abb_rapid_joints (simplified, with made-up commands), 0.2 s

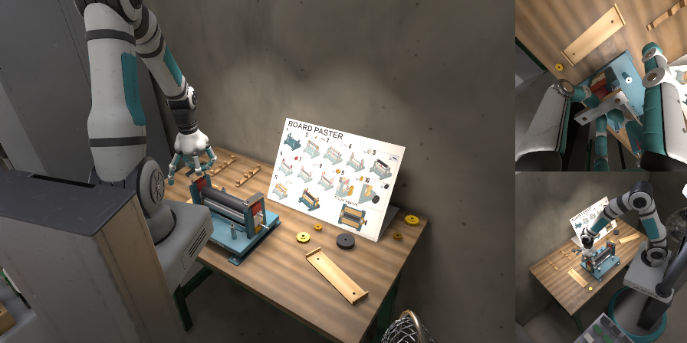R joints -15 19 127 0 34 122, 458 110 200, 1 0 -100, -30 -96 0, 19, tips 0 -18 132, 93 -30 144, 9 15 132, -10 14 132, -89 -29 145. Torso joints 774. Base. Camera -377 -472 841, 76 34 -56, 35 -93 -9
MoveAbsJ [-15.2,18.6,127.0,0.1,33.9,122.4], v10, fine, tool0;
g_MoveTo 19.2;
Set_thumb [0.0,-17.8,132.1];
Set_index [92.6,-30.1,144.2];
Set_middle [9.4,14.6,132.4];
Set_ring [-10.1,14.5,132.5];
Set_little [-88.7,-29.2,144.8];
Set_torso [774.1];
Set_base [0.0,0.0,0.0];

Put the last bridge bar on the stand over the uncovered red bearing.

MoveAbsJ [-15.3,20.5,126.9,-0.1,32.7,123.1], v80, fine, tool0;
g_MoveTo 4.3;
Set_thumb [0.0,-13.4,129.4];
Set_index [92.5,-30.1,144.3];
Set_middle [7.7,9.8,129.4];
Set_ring [-8.2,10.3,129.7];
Set_little [-88.7,-29.3,144.7];
Set_base [-0.1,-0.1,0.0];
